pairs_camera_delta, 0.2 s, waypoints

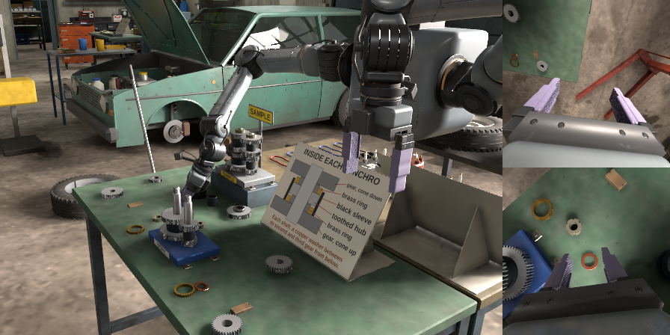R -234 114 1653, -51 82 26, -6 -34 94, 56. L 204 12 817, -1 94 34, 56 29 -78, 94. Base. Camera 732, 1 -94 -34

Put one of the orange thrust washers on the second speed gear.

R: position x=+0 y=+3 z=+2 | L: position x=+0 y=+0 z=+0 | base forward=+0 left=+0 turn_left=+0.0
